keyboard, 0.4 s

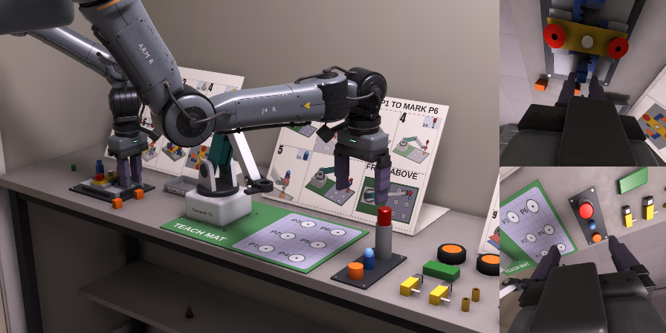R 207 568 1478, 0 100 0, 63 0 -77, 94. L -322 692 1912, 0 100 0, 63 0 78, 29. Base. Camera 732, -1 33 94, 100 3 0

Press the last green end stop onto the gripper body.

L> r5
